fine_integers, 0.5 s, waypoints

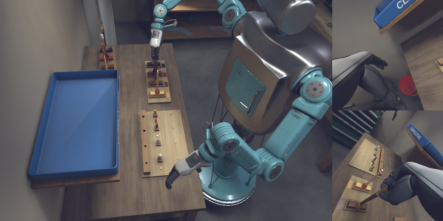R 334 -443 226, 3 5 -100, 65 76 5, 4, tips 16 35 124, 24 55 126, 6 54 125. L 536 247 292, 0 0 -100, -100 0 0, 96, tips 15 12 123, 21 -106 124, 4 -106 125. Base. Camera 782 552 1104, -30 -56 -77, -90 43 4
33401,-44251,22621,10845,29403,861,423,1583,3491,12360,2374,5468,12559,579,5359,12518,53644,24733,29219,22209,-22213,-41,9600,1518,1199,12310,2119,-10566,12424,410,-10619,12530,0,0,0

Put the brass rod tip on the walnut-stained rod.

33532,-44211,22203,-4253,31333,797,0,1615,4939,11879,2150,4518,12210,552,4811,12291,53656,24710,29219,22209,-22213,-51,9600,1518,1199,12310,2119,-10566,12424,410,-10619,12530,-12,-12,-2
